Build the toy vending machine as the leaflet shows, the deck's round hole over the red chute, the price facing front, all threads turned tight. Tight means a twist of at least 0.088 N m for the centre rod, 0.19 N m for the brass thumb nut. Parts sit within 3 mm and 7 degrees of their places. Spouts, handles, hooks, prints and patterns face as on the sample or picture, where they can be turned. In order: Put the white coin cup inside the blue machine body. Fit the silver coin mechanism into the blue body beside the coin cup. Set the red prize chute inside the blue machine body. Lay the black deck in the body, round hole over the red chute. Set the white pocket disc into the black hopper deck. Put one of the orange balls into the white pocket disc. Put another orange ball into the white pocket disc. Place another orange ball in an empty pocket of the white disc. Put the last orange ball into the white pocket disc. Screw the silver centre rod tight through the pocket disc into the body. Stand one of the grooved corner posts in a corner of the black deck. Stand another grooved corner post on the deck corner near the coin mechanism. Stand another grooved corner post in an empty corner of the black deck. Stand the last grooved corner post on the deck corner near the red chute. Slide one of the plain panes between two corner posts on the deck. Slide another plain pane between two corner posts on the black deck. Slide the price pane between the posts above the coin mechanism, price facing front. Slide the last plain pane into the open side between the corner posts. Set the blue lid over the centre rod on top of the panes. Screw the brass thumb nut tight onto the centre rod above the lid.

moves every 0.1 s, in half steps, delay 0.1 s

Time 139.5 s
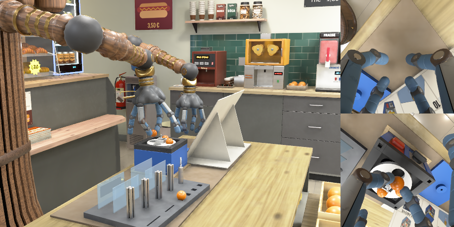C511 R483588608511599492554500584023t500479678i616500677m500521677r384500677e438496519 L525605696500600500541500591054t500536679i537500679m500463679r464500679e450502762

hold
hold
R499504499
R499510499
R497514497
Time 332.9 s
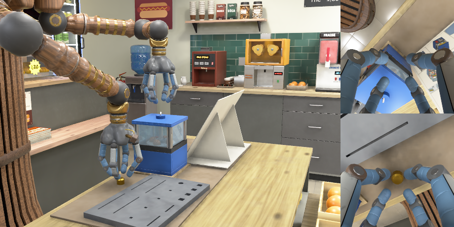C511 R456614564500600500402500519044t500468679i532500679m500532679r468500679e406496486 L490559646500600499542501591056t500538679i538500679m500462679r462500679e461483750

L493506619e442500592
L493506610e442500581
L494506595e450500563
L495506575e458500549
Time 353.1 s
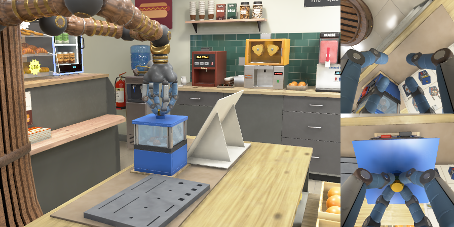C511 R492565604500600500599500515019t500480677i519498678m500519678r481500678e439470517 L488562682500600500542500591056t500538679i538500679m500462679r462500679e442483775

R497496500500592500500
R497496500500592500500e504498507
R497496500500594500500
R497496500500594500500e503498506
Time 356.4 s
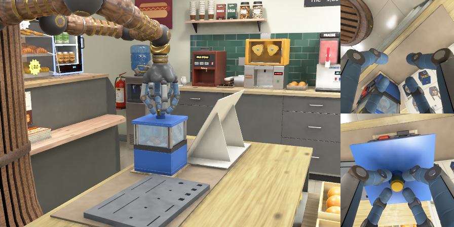C511 R492565604500600500592500540037t500472679i528499678m500529679r471500679e439469517 L488562682500600500542500591056t500538679i538500679m500462679r462500679e443484775

R497498497500408500500
R497500497500408500500e504502507
R496500499500406500500
R497496500500406500500e504504507
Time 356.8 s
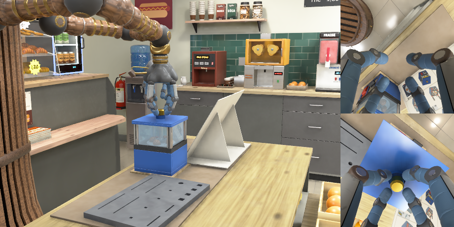C511 R492565604500600500542500591037t500472679i528499678m500529679r471500679e439470517 L488562682500600500542500591056t500538679i538500679m500462679r462500679e443484775

R499496499500408500500
R497498497500408500500e503506503
R497498497500408500500
R497500497500408500500e503504503
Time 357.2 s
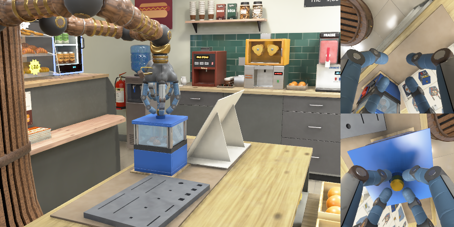C511 R492564604499600500472500596037t500472679i528499678m500529679r471500679e439470517 L488562682500600500542500591056t500538679i538500679m500462679r462500679e443483775

R496500499500408500500
R497498500500408500500e504500507
R497500500500406500500
R499498499501406499500e500502500
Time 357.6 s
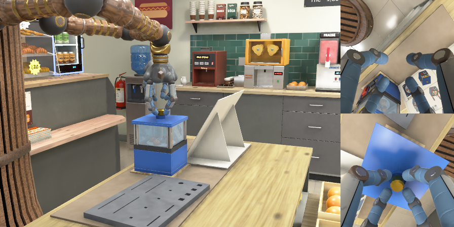C511 R492565604499600499416500554037t500472679i528499678m500529679r471500679e439471517 L488562682500600500542500591056t500538679i538500679m500462679r462500679e443484775

R497498497501408499500
R496498499500408500500
R496498499500408500500e501506501
R499498499500408500500
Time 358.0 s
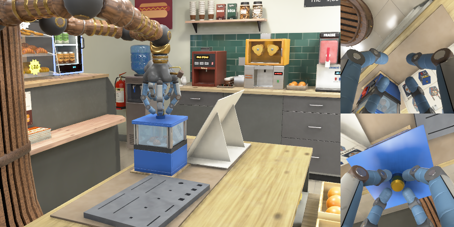C511 R492565604500600500401500485037t500472679i528499678m500529679r471500679e439471517 L488562682500600500542500591056t500538679i538500679m500462679r462500679e442483775

R497498497500408500500e501502501
R496500499501412499500
R499498499501428499500e500502500
R497498497500450500500
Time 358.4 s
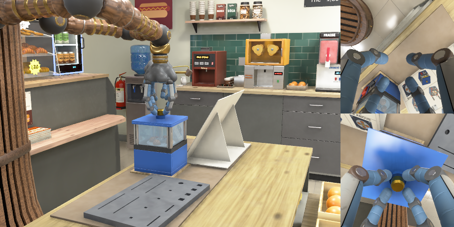C511 R492565604500600500430500428037t500472679i528499678m500529679r471500679e439471517 L488562682500600500542500591056t500538679i538500679m500462679r462500679e442483775

R497496497500476500500
R497498500500494500500
hold
hold
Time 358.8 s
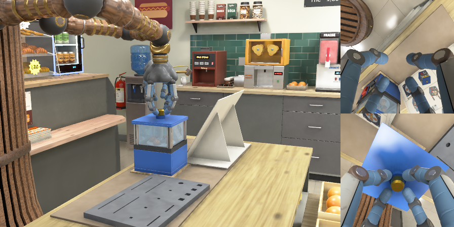C511 R492565604500600500439500421037t500472679i528499678m500529679r471500679e439471517 L488562682500600500542500591056t500538679i538500679m500462679r462500679e443483775

R497500497500504500500t500504500i497501501m500495500r504500500
R497500497500506500500t500505500i492501501m500490500r510500500
R497498497500508500500t500505500i490500500m500494500r510500500
R496498499501512499500t500505500i494500500m500494500r506500500
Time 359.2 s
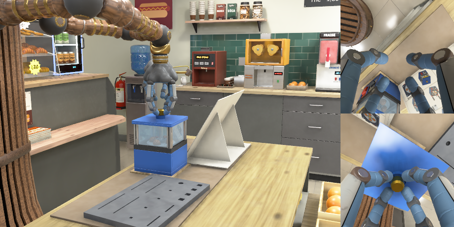C511 R492565604500600499435499424027t500476679i522500680m500523680r478500680e439471517 L488562682500600500542500591056t500538679i538500679m500462679r462500679e443483775

R497498500501526499500t500505500i498500499m500499499r501500499e503500506
R499498499500546500500t500502498i494500497m500495497r505500497
R497498500500568500500t500507495i484501492m499485492r516499492
R497498500500586500500t500513491i476501486m499476486r524499486e503502503
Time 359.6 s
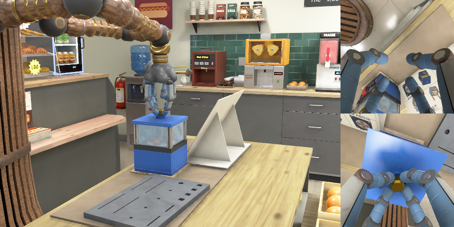C511 R492565604500600500413500450023t500479678i521499679m501522679r479501679e439471517 L488562682500600500542500591056t500538679i538500679m500462679r462500679e443484775

R496498499500592500500t500517490i470502481m499470482r530499482
R497496500500592500500t500518489i468502479m498469480r531499480e504496507
R497496500500594500500
R499496499500594500500t500518489i468504479
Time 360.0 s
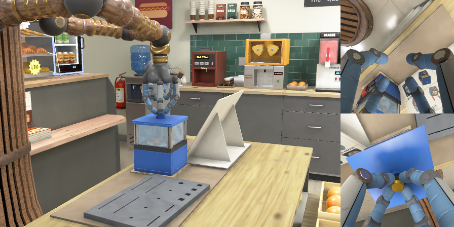C511 R492565604499600500402499520019t500480677i520498679m502519678r481501678e439471517 L488562681500600500542500591056t500538679i538500679m500462679r462500679e443484775

R499496499499592499500e501498501
R499496499499592499500
R497496500500594500500e501502501
R497496500500594500500
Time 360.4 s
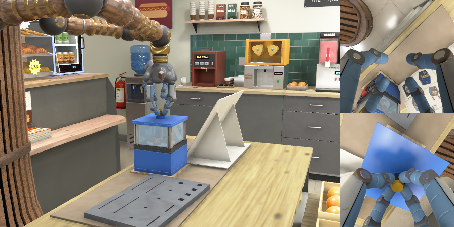C511 R492565604499600500439500579019t500480677i520498679m502519678r481500678e439471517 L488562682500600500542500591056t500538679i538500679m500462679r462500679e442483775

R499496499500594500500e501502501
R497496500500594500500
R497496500499592499500i468505479m496471481r531498480e503496506
R497496500499592499500
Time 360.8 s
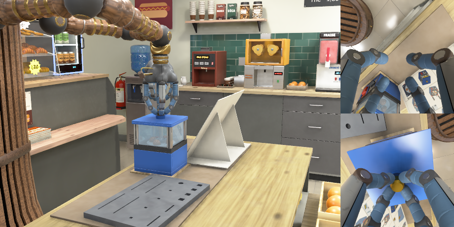C511 R492565604500600500507500600019t500480677i520498679m501519678r481500678e439470517 L488562681500600500542500591056t500538679i538500679m500462679r462500679e443484775

R497496500500594500500e501504501
R499496499500594500500e501498501
R499496499500592500500
R497496500500592500500e501504501
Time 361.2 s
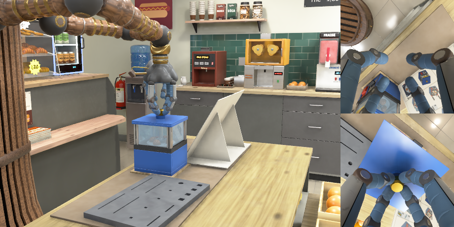C511 R492565604499600500571500571019t500480677i519498679m501519678r481500679e439470517 L488562681500600500542500591056t500538679i538500679m500462679r462500679e443484775

R499496499500594500500
R499496499500594500500e503496506
R497496500500594500500
R497496500500592500500
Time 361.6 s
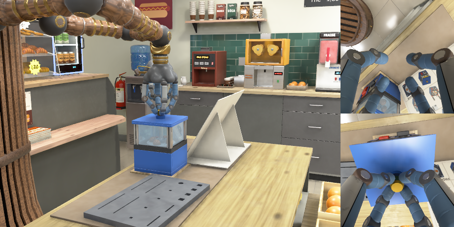C511 R492565604500600500600500506019t500480677i519499679m500519678r480500679e439469517 L488562682500600500542500591056t500538679i538500679m500462679r462500679e443484775

R499496499500592500500e503502503
R496496499500594500500
R497496500500594500500e501500501
R497496500500592500500e503494506
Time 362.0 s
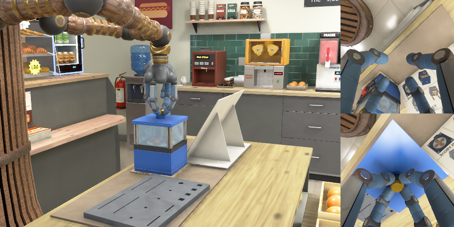C511 R492565604499600500579500438019t500480677i519499679m500519678r480500679e439469517 L488562682500600500542500591056t500538679i538500679m500462679r462500679e443483775

R497496500499592499500
R497496500500594497500
R497496500501594499500e501502501
R497496500501588499500
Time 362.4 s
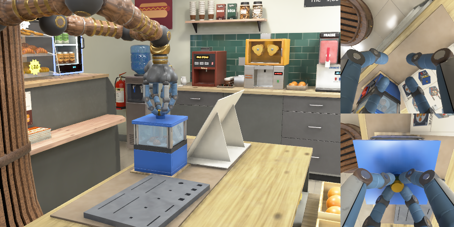C511 R492565604500600500519500402019t500480677i519499679m500519678r480500679e439469517 L488562682500600500542500591056t500538679i538500679m500462679r462500679e442483775

R497496500500568500500t500518490i469505479r532499479e501502501
R497496500500544500500
R497496500500520500500
Rt500514491i472505482m498474484r528498482
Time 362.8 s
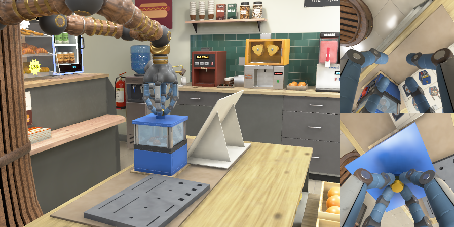C511 R492565604500600499482499402019t500481677i519499679m500520678r480500679e440469518 L488562682500600500542500591056t500538679i538500679m500462679r462500679e443483775

R499496499501500499500t500516490i470505480m498472482r530498480
Rt500517490i469505479m498470481r532498479
Rt500511494i480504488m498481489r521499488
R497496500500502500500t500503498i494501497m499494497r506500497
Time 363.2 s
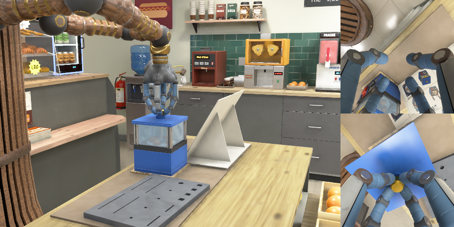C511 R492565604500600500482500402020t500481677i519499679m500520678r480500679e439469517 L488562682500600500542500591056t500538679i538500679m500462679r462500679e442483775

R497496500500504500500t500499500i501500500m500501500r499500500
R497498500500500500500t500499500i501500500m500501500r499500500
R496498499501490499500t500498500i501500500m500501500r499500500e503498506
R497498497501470499500t500498499i502500499m500501499r498499499
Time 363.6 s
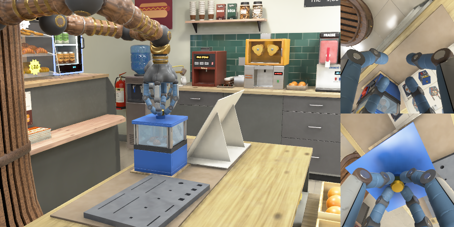C511 R492565604500600500484500401024t500479678i522499679m500523679r478500679e439468517 L488562682500600500542500591056t500538679i538500679m500462679r462500679e443484775

R497498497500448500500t500494500i507500499m500506499r493499499
R496498499500426500500t500494501i508500499m500507499r493500499e503506503
R497500500500412500500i506500500
R497500497500408500500i502501501m500502501r498500501e501504501
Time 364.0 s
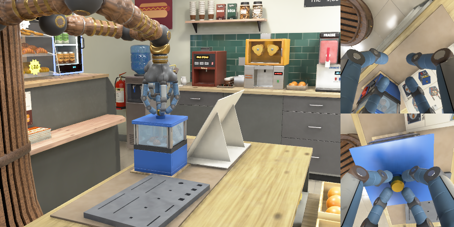C511 R492565604500600500536500407036t500472678i528499678m500529678r471500678e439469517 L488562682500600500542500591056t500538679i538500679m500462679r462500679e443483775

R497500497500408500500
R497498497500408500500e501506501
R497498497500408500500
R499498499500408500500e503506503
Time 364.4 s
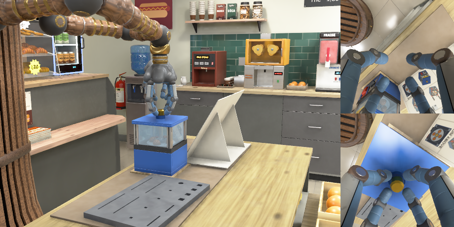C511 R492565604500600500588500453037t500472678i529500679m500529679r471500679e439469517 L488562682500600500542500591056t500538679i538500679m500462679r462500679e443483775

R497498500500408500500
R496500499500408500500e504502507
R497500497500408500500
R499496499500406500500e501508501
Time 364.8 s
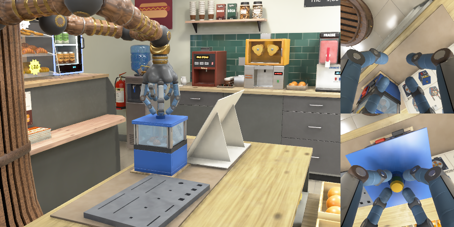C511 R492565604500600500597500523037t500472678i528500679m500529679r471500679e439470517 L488562682500600500542500591056t500538679i538500679m500462679r462500679e443484775

R497496497500406500500e503504503
R496500499500408500500
R496500499500408500500e504504507
R497500497500408500500
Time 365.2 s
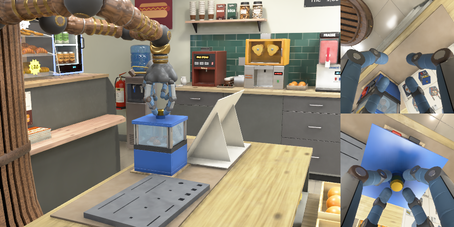C511 R492565604500600500558500582037t500472678i528500679m500529679r471500679e439470517 L488562682500600500542500591056t500538679i538500679m500462679r462500679e443483775

R499498499500408500500e504502507
R499498499500408500500
R496498499500408500500e503508503
R497498497500408500500
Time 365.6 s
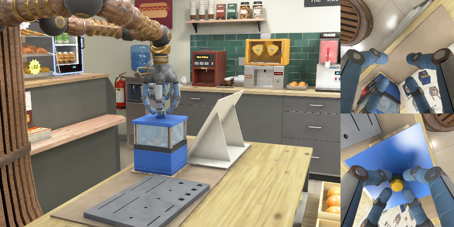C511 R492565604499600500490500600037t500472678i528500679m500529679r471500679e439470517 L488562682500600500542500591056t500538679i538500679m500462679r462500679e442483775

R497498497500408500500e504500507
R496500499500406500500
R497498500501406499500e501504501
R499498499501408499500
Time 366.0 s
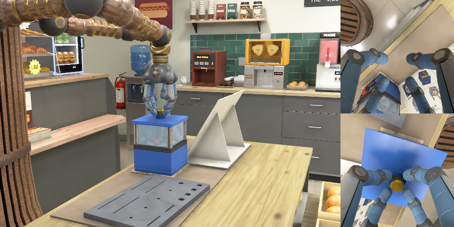C511 R492565604499600500427500568037t500472678i528500679m500529679r471500679e439471517 L488562682500600500542500591056t500538679i538500679m500462679r462500679e443483775

R497498497500408500500e501504501
R496500499500408500500
R497498500500408500500e501504501
R496498499500408500500e501502501
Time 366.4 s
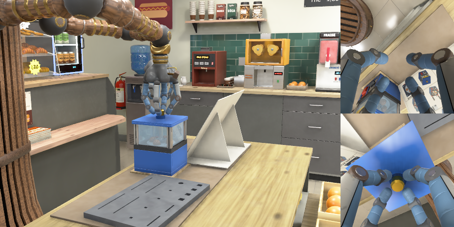C511 R492565604499600500400499504037t500472678i528500679m500529679r471500679e439471517 L488562682500600500542500591056t500538679i538500679m500462679r462500679e443483775

R499498499501408499500e501500504
R497500497501408499500
R497498497500412500500e501506501
R499496499500428500500
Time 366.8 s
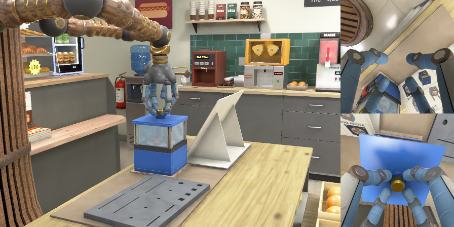C511 R492565604500600500421500438037t500472678i528500679m500529679r471500679e439471517 L488562682500600500542500591056t500538679i538500679m500462679r462500679e442483775

R496500499500450500500
R496500499500476500500
hold
hold
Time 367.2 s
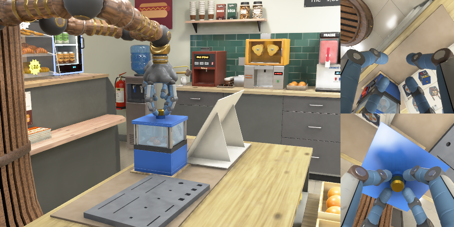C511 R492565604500600500438499421037t500472678i528500679m500529679r471500679e439471517 L488562682500600500542500591056t500538679i538500679m500462679r462500679e443483775

R497498497501504499500i498500500m500498500r502500500
R497498497501506499500t500506501i494500500m500494500r507500500
R496498499500508500500t500510501r506500500
R497498500500510500500t500505500i494500499m500494499r506500499e504496507
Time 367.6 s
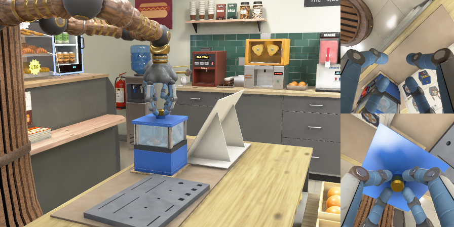C511 R492565604500600500435500424028t500477679i524500679m500525679r476500679e439472516 L488562682500600500542500591056t500538679i538500679m500462679r462500679e443483775

R499500499500526500500t500505499i494500499m500494499r506500499e504494507
R497500497500546500500t500505497i494500497m500494497r506500497
R496498499500568500500t500513493i484500491m500483491r516500491
R496498499500586500500t500520489i474501483m499473483r526499483e504504507
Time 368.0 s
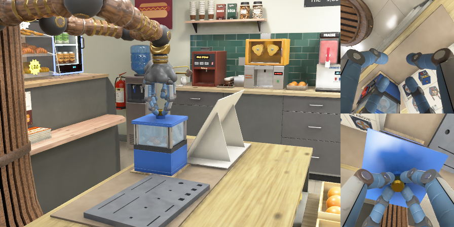C511 R492565604500600500413500450022t500480679i521499679m501522679r479500678e439471517 L488562682500600500542500591056t500538679i538500679m500462679r462500679e443483775

R499498499500592500500t500521487i471501481m498471481r528499481
R496496499500594500500t500522487i470502481m498470480r529499481e501500501
R496496499500594500500i470502481m497469480r529498481
R496496499500592500500i470502480e504502507
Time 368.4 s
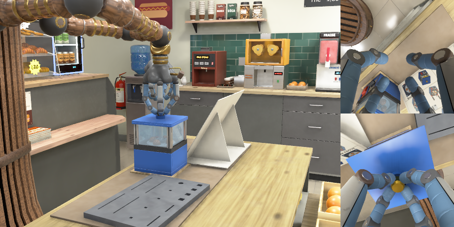C511 R492566604500600500402500520019t500482678i520499678m502521678r481501677e439471517 L488562682500600500542500591056t500538679i538500679m500462679r462500679e442483775

R496496499500592500500t500521487r529497481
R497496500500594500500e504502504
R497496500500594500500
R497496500500592500500e504500507
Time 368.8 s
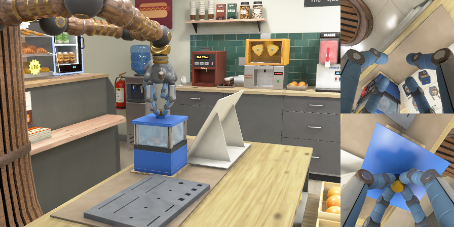C511 R492566604500600500440500580019t500481678i520499678m502521678r481501677e439471517 L488562682500600500542500591056t500538679i538500679m500462679r462500679e443483775

R497496500500592500500i471503481m496470480
R497496500500594500500
R497496500500594500500e501498501
R497496500500592500500
